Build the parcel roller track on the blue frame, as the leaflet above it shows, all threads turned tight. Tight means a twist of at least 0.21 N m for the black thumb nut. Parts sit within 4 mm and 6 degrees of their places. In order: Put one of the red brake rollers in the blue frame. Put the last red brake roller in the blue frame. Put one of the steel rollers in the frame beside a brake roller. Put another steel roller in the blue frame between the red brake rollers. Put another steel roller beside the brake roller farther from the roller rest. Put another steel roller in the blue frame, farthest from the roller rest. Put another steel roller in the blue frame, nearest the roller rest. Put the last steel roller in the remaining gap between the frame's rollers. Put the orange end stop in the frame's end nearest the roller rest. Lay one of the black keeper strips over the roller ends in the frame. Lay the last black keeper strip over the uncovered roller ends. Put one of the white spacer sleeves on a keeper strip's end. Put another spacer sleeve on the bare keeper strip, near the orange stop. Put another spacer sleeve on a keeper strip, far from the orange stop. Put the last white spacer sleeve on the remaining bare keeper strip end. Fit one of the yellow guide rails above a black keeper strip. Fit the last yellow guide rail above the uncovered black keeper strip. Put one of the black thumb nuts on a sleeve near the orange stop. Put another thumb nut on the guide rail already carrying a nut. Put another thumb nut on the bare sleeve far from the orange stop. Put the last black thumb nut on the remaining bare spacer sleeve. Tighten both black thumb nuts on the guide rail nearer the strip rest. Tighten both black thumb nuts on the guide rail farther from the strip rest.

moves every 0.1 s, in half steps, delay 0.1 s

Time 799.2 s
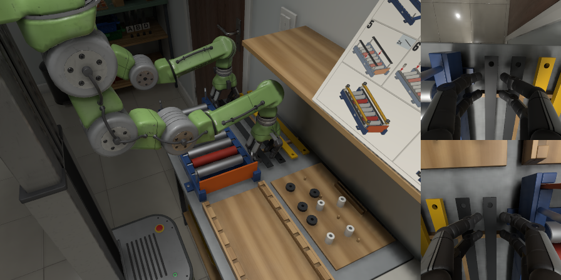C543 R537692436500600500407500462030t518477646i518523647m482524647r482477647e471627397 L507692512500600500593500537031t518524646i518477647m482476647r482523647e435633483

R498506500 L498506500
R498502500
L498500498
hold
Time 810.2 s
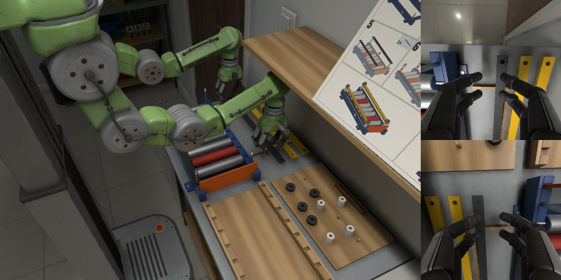C543 R546686440499600499408499462030t518477646i518523647m482523647r482477646e479626402 L515685516499600500593501538031t518523646i518477647m482476647r482523647e444629487

R519508506 L517506508
L502500502
hold
R498498498
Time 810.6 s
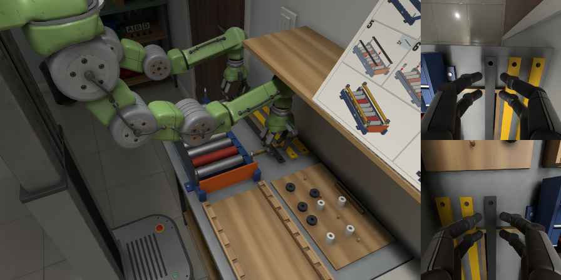C543 R548687441500600500408500462030t518477646i518523647m482523647r482477646e481625403 L518686517500600500593500538031t518523646i518477647m482476647r482523647e446627488

hold
hold
R498504500 L498502498
R498506498 L496506496
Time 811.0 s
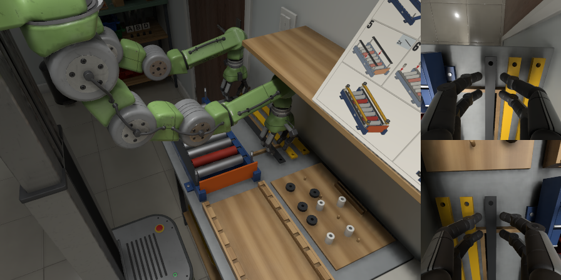C543 R549687441500600500408500462030t518477646i518523647m482523647r482477646e481625403 L518687517500600500593500538031t518523646i518477647m482476647r482523647e446628488

R496512496 L496514496
R498518496500502500500 L496520496
R498524498 L498522498502500500500
R498522500 L498522500
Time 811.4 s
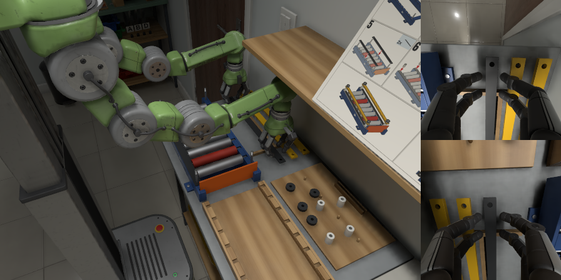C543 R548691441500600499407500463030t518477646i518523647m482523647r482477646e481626403 L518691517500600500593500538031t518523646i518477647m482476647r482523647e446629487

R498516498 L498516500
R498508498 L498508498
R498502498
Rr500499501
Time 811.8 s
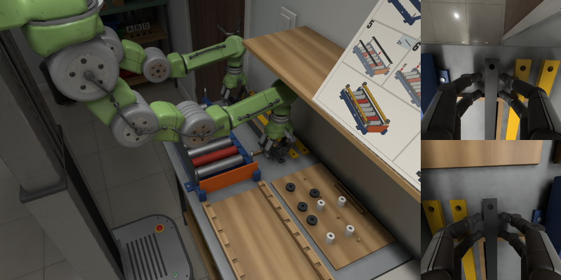C543 R548694441500600500407500463030t518477646i518523647m482523647r482477646e481627403 L517694517500600500593500538031t518523646i518477647m482476647r482523647e446629487

hold
hold
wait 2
R496498498 L498496498
hold
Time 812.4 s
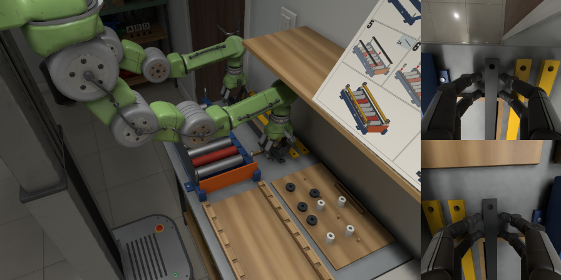C543 R548694441500600500407500463030t518477646i518523647m482523647r482476647e481627403 L518694517500600500593500538031t518523646i518477647m482476647r482523647e446629487

hold
hold
R500496498
R500496498502498500500 L498498500
R500496498 L498498500498498500500
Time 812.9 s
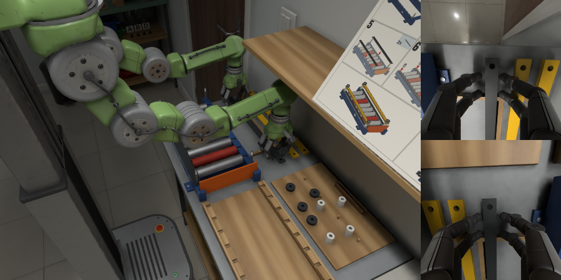C543 R548694441500600500407500462030t518477646i518523647m482523647r482476647e481627402 L518693517500600500593500538031t518523646i518477647m482476647r482523647e446629487

hold
L498498498500500500500
R498498498
Rt500502501i500497500m500497500r500504500 Lt500498500i500503500m500503500r500497500
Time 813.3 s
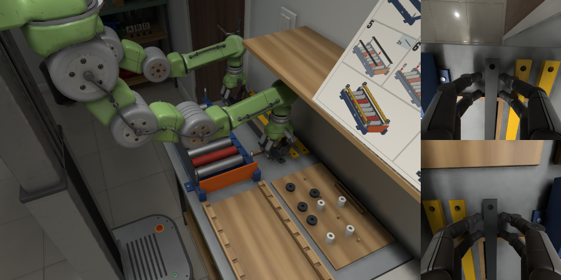C543 R548693441500600500408500462030t518477646i518523647m482523647r482476647e481627402 L517693517500600500592500538031t518523646i518477647m482476647r482523647e446629487

Rt500507501i500495500m500495500r500506500 Lt500495500i500505500m500506500r500495500
Rt500504500i500495500m500495500r500506500 Li500505500r500495500
Rt500506500i500495500m500495500r500506500 Lt500495500i500505500m500506500r500495500
Rt500502500i500499500m500499500r500503500 Lt500500501i500505500m500501500r500495500
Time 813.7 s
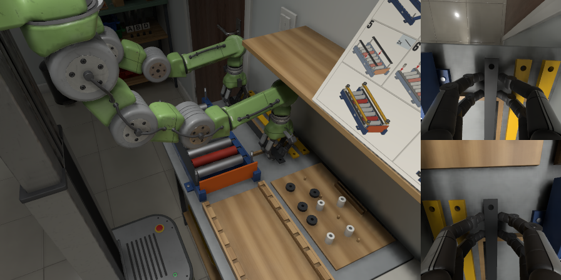C543 R548693441500600500408500462021t518482647i518519647m482519647r482482647e481627402 L517693517500600500592500538022t518519647i518481647m482481647r482519647e446629487

Rt500505498i500495498m500494498r500506497 Lt500498499i500505498m500505498r500496498
Rt500508497i500489496m500489496r500511496 Lt500494497i500509496m500510496r500491496
Rt500510496i500485494m500485494r500514494 Lt500490496i500513494m500515494r500486494
Ri500486495r500513495 Lm500514495
Li500512496
R498496498m500487495 L498496498
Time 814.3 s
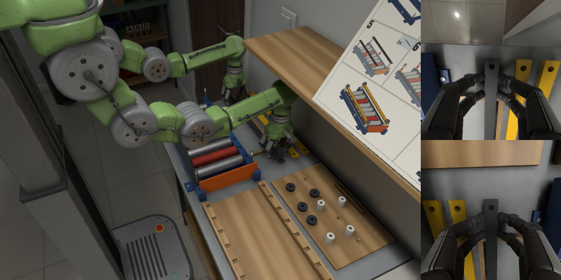C543 R548693441500600500408500462019t518483647i518518646m482518646r482483646e481627402 L517694517500600500592500538019t518518646i518483646m482483646r482518646e446629487

R496488498 L496488498
R492478497 L492478497502500498500
R477464490503500492500 L479464492503500490500
R462452483506500481500 L460454484506500483500
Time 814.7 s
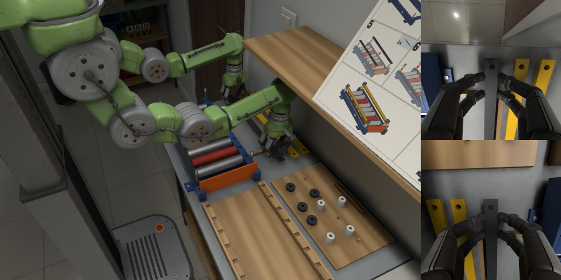C543 R547689440502600501408503462019t518483647i518519646m482518646r482483646e477628400 L516689516503600501592497538019t518518646i518483646m482483646r482518646e442631486

R446446477510500475500 L446446477510500475500
R437442474512500473500 L439442476511500471500
R444434477510500477500 L444434477508500479500
R454432482505502487500 L454432482505500489500e456508482
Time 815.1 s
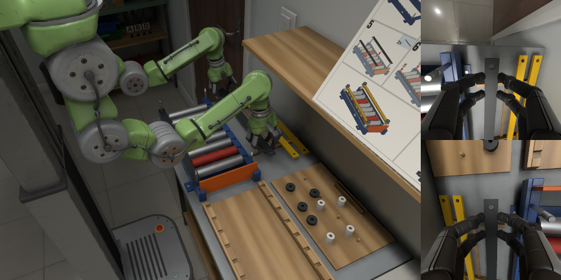C543 R535676436522597509410523463019t518483647i518518646m482518646r482483646e459635391 L504676511522597508590477537019t518518646i518483646m482483646r482518646e423638478

R462448485500502500500 L464448485500500500500e483502492
R469468487497500510500e494492497 L469470487497500508500e496492498
R475486490495500513500e502492502 L473488490495500513500e500494500
R479496492495500511500 L479498492495500511500
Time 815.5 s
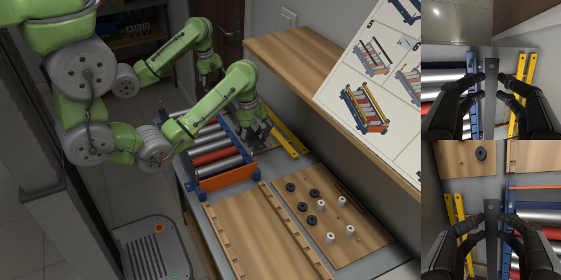C543 R528668433518598508409520463019t518483647i518518646m482518646r482483646e455633389 L497668509519598507591480537019t518518646i518483646m482483646r482518646e420637477

R485500493 L487498495
hold
hold
hold
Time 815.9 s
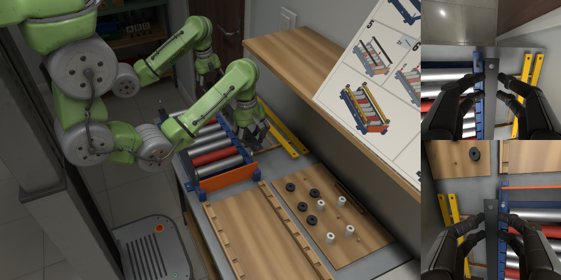C543 R526668432516598507409518463019t518483647i518518646m482518646r482483646e455633389 L496668508516598506591482537019t518518646i518483646m482483646r482518646e420637477

hold
hold
R494498497498500502500 L494498497498500502500
R489498495498500504500 L487498493498500504500
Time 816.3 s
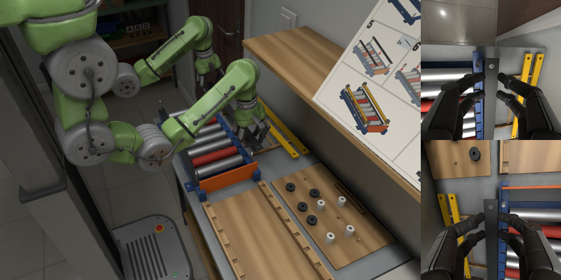C543 R526668432515599506409516463019t518483647i518518646m482518646r482483646e455633389 L496668508516599506591483537019t518518646i518483646m482483646r482518646e420637477

R483500492499498506500 L479500492499500506500
R479500490497498508500 L477500488497498508500
R483500492497500506500 L479502490497498508500
R489502495498500504500 L487502495
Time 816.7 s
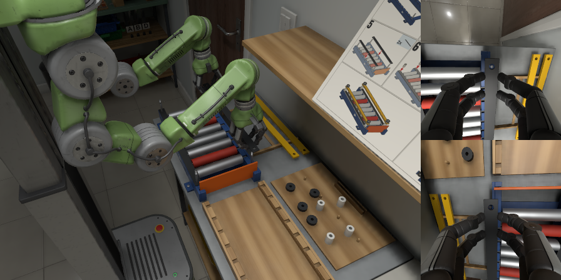C543 R523669430510599504408511462019t518483647i518518646m482518646r482483646e455632388 L491669506510599504592489538019t518518646i518483646m482483646r482518646e419636476

R494506499 L494506499
R498510498 L498510498
R498510498 L498510498
R498506498 L498506498
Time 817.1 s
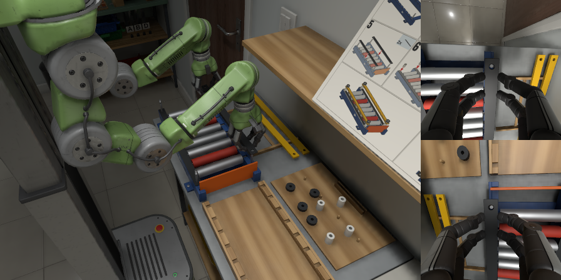C543 R522671430509599504408510462019t518483647i518518646m482518646r482483646e454632388 L491671506510599504592490538019t518518646i518483646m482483646r482518646e418637476

L498502500
R498500500
hold
hold
R500506498498500504500 L498506498498500504500
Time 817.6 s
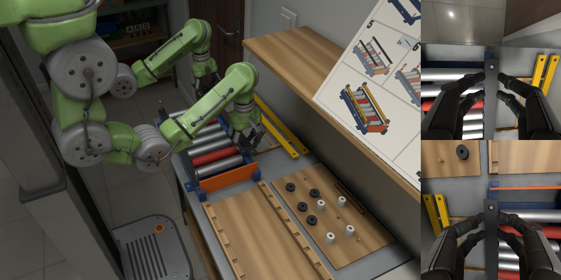C543 R522671430510599504408510462019t518483647i518518646m482518646r482483646e454633388 L491671506510599504592490538019t518518646i518483646m482483646r482518646e418637476

R500516498497500508500 L500516498497500508500
R502528500495500514500 L502526500493500515500
R502534500492500519500 L502532502492500519500
R502536502490500523500 L502534502490500523500
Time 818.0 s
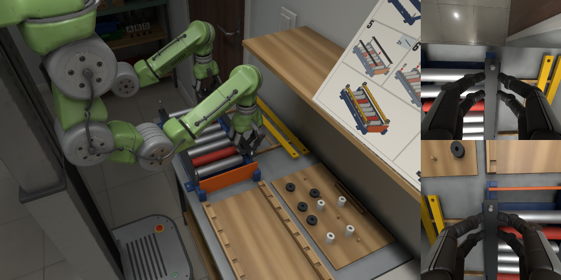C543 R522676430501600501408501462019t518483647i518518646m482518646r482483646e459632391 L491676506501600500592499539019t518518646i518483646m482483646r482518646e423635478

R502532502490500525500 L502532500490500525500
R502524500492500521500 L502524500492500521500
R500514498495500514500 L500516500495500513500
R500506498 L498506498499500506500
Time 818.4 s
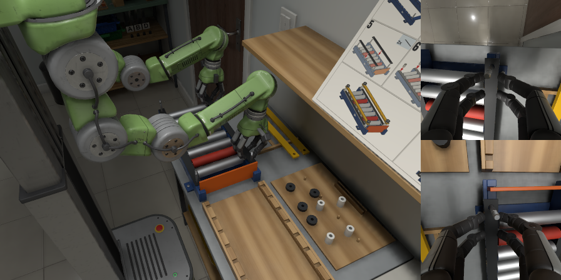C543 R522683430484599494409483462019t518484646i518519646m482518646r482483646e467628395 L491682506484599493591517538019t518518646i518483646m482483646r482518646e430632481

hold
R498500498
hold
hold
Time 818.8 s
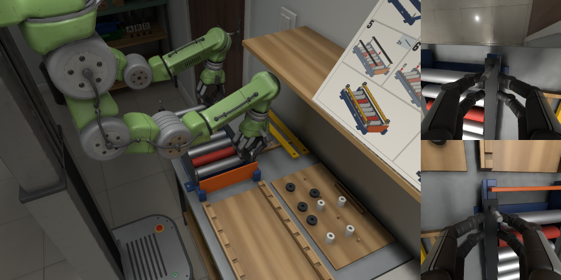C543 R522683430483598494409482462019t518484646i518519646m482518646r482483646e467628395 L491683506483598493591519538019t518518646i518483646m482483646r482518646e431632481

hold
Rt500506498i500492498m500492498r500507498 Lt500494498i500507498m500508498r500492498
Rt500501500i500498500m500499500r500501500 Lt500499500i500501500m500501500r500499500
Rt500499500i500501500m500501500r500499500 Lt500501500i500499500m500499500r500501500
Rt500499500i500501500m500502500r500499500 Lt500501500i500499500m500499500r500501500
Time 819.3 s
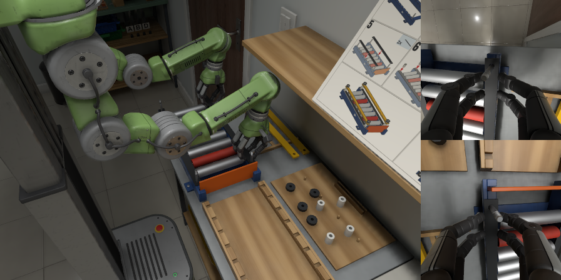C543 R522683430483598494409482462022t518482647i518520647m482519646r482482647e467628395 L491683506483598493591518538022t518519647i518482647m482482647r482519647e431632481

Rt500498500i500502500m500502500r500498500 Lt500502500i500498500m500498500r500502500
Rt500498499i500502499m500503500r500498499 Lt500502500i500497500m500497500r500502500
Rt500496499i500504499m500505500r500497499 Lt500503500r500502500
Rt500497500i500502500r500497500 Lt500502500i500497500m500497500
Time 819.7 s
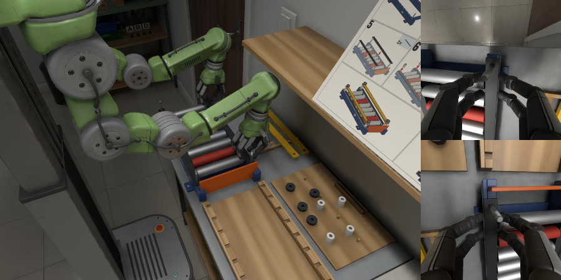C543 R522683430483598494409482462027t518480646i518522646m482521645r482480646e467628395 L491683506483598493591518538027t518522647i518479647m482479647r482521647e431632481

Rm500505500 Lr500502500
Ri500499500m500504501 Li500498500
R498496498500500498500i500499500 L498496498500500498500
R496492498501500492500 L498492498503500492500
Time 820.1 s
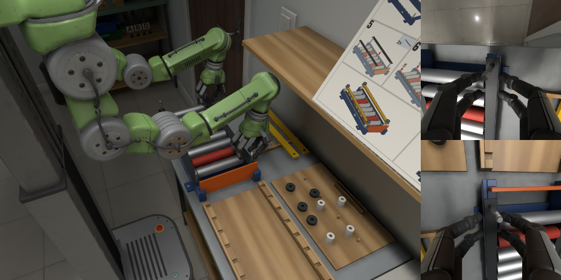C543 R522683430483598494409482462029t518478647i518523646m482525646r482478646e467628395 L491683506483598493591518538030t518523647i518477647m482477647r482523647e430632481

R494484499506500483500m500501501 L496482498507502485500
R493472495510502477500t500499500m500498500r500499500 L494472499508502479500
R498462482512506475500i500501500m500497500 L490458505510502477500
R508456459514512479500 L486444517506500483500
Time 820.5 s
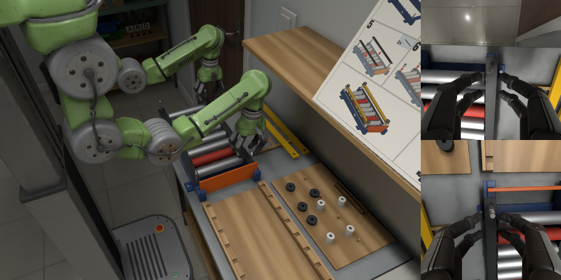C543 R522677429499600500407499464030t518477647i518523646m482525647r482477647e458632390 L491677507498600499593503537031t518523647i518477647m482477647r482523647e423635478

R520458438515516487500 L479440536503500492500
R529466421513516493500 L471450557
R536478414512518497500 L463464574
R542492412510518499500 L453478583
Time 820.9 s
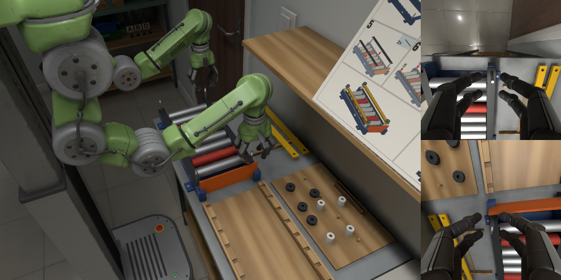C543 R529670413507599511403509476031t518477647i518524646m482523646r482477647e455633383 L485666518502600500593498537031t518523647i518477647m482477647r482523647e421631481

R548504413508518499500 L448488585500500502500
R554514417508516501500 L446492583
R557520418506516501500 L446492583500500502500
R559522418506516501500 L447492583
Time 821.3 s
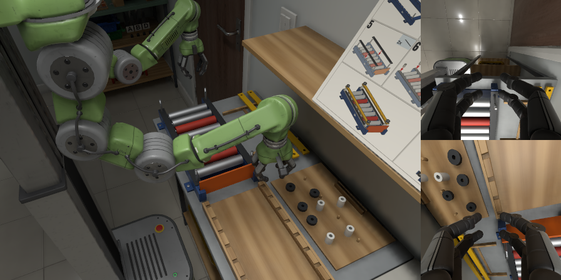C543 R541673395507598517401509489031t518477647i518524646m482523646r482477647e462633379 L473664537501600500593499537031t518523647i518477647m482477647r482523647e420629488

R561522420504516504500 L447492583
R563522424504514504500 L446492585
R563520426504514504500 L444492586
R563518426502514504500 L446490585
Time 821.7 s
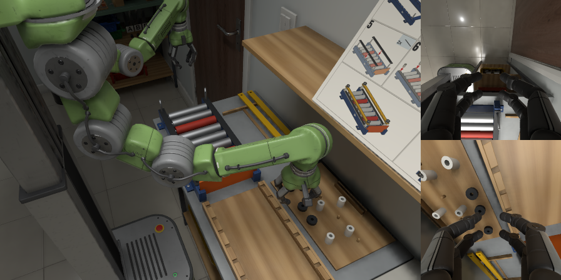C543 R555678378505598520400505501031t518477647i518524646m482523646r482477647e475630373 L461663556500600499593500537031t518523647i518477647m482477647r482523647e420627498

R564518428502514504500 L451492577502500502500
R566516430502514504500 L461492558
R560514436500512504500 L475494534
R546510452500510504500 L489496515
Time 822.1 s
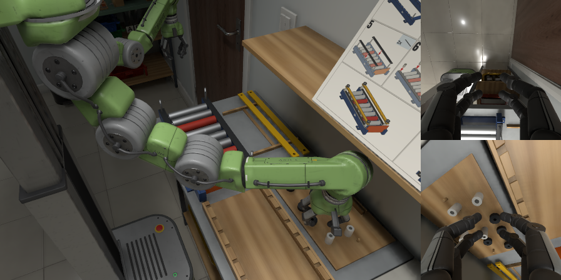C543 R569682363503597522401501511031t518477647i518524646m482523646r482477647e491622365 L453661570500600500593500537031t518523647i518477647m482477647r482523647e419626506

R527506469500506502500
R511500485
hold
hold
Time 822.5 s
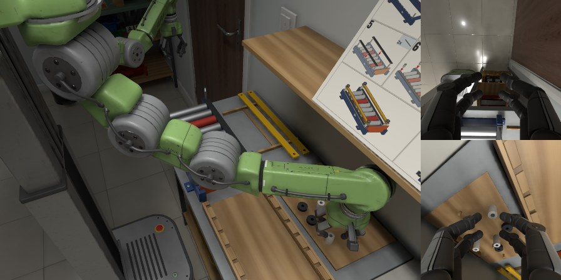C543 R573683358502597522401499513031t518477647i518524646m482523646r482477647e496618362 L453661570500600500593500537031t518523647i518477647m482477647r482523647e419626506

R498498502
hold
L498498498
hold
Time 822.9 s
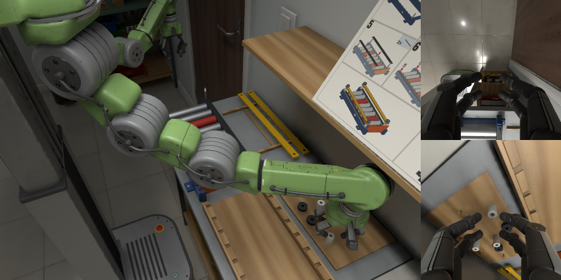C543 R573683359503597522401500513031t518477647i518524646m482523646r482477647e496618363 L453661570500600500593500537031t518523647i518477647m482477647r482523647e419626506

hold
R496502502
R494506505500502500500
R495516509
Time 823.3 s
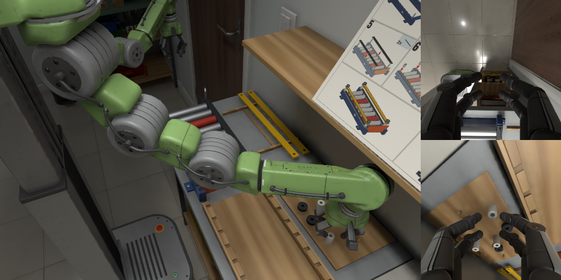C543 R572684359503597522401500514031t518477647i518524646m482523646r482477647e495619363 L453661570500600500593500537031t518523647i518477647m482477647r482523647e419626506

R495524509
R497524506
R496518504
R498508502
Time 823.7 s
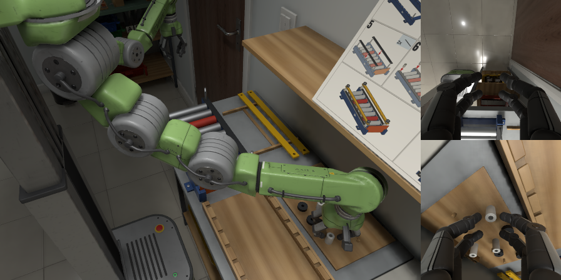C543 R572688361503597522401500514031t518477647i518524646m482523646r482477647e495620364 L453661570500600500593500537031t518523647i518477647m482477647r482523647e419626506

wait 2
Rt500503500i500498500m500497500r500503500
Rt500509500i500492500m500492500r500508500
Rt500511500i500489500m500489500r500511500
Rt500502499i500497499m500497499r500503499
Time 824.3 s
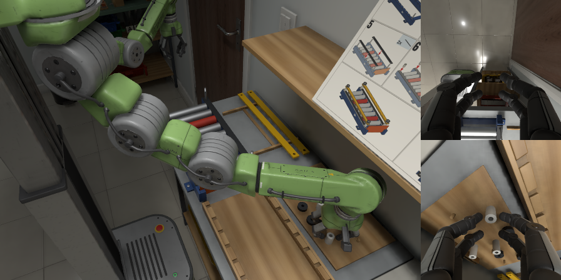C543 R572689361503597522401500514021t518483647i518519646m482519647r482481647e495620364 L453661570500600500593500537031t518523647i518477647m482477647r482523647e419626506

Rt500505498i500492497m500492497r500508497
Rt500510496i500486495m500488495r500512495
Rt500512495i500485494m500486494r500514494
Rt500511496i500485495m500490496r500510496
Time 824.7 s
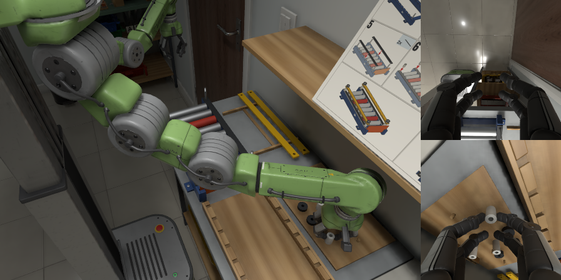C543 R572689361503597522401500514015t518486646i518516646m482507643r482493643e495620364 L453661570500600500593500537031t518523647i518477647m482477647r482523647e419626506

R498496500t500511496i500484494
R496490500m500493498
R492482505
R476476520496500500500
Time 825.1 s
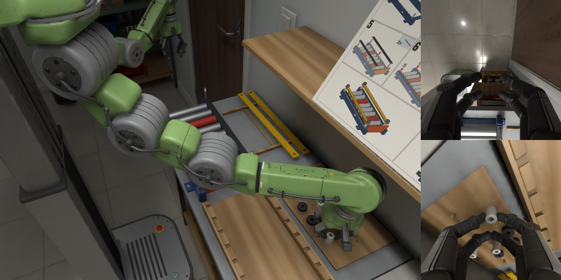C543 R572688361503597522401500514014t518486646i518516646m482506643r482494643e494620364 L453661570500600500593500537031t518523647i518477647m482477647r482523647e419626506

R457472538494500501500
R439478554490500503500
R428482563488500503500
R422484570490498503500
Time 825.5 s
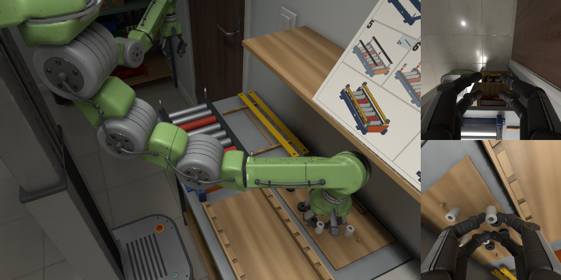C543 R562683370502599516401500514014t518486646i518516646m482506643r482494643e482628371 L453661570500600500593500537031t518523647i518477647m482477647r482523647e419626506

R424484569490498505500
R424484569488500505500
R422484570490500505500
R424482567491498507500
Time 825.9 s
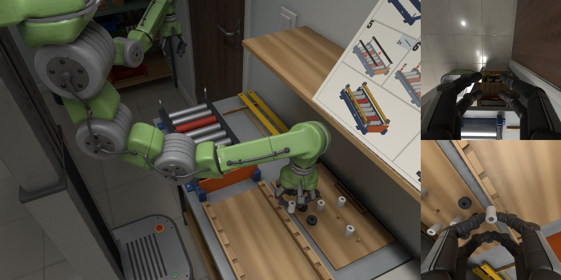C543 R545679385501600508401500514014t518486646i518516646m482506643r482494643e467632378 L453661570500600500593500537031t518523647i518477647m482477647r482523647e419626506

R424480567491498507500
R424476565493500507500
R423472561495500509500
R423470555
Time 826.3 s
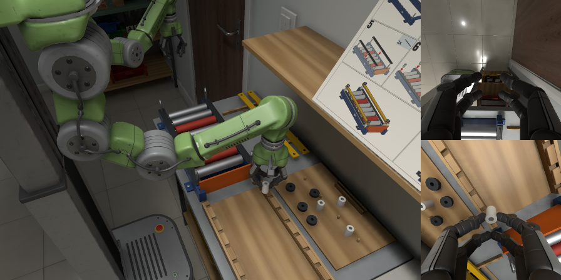C543 R529674399497600501401497514014t518486646i518516646m482506643r482494643e457631382 L453661570500600500593500537031t518523647i518477647m482477647r482523647e419626506

R420468548
R415466534504500504500
R410466524508500501500
R407468513514500497500
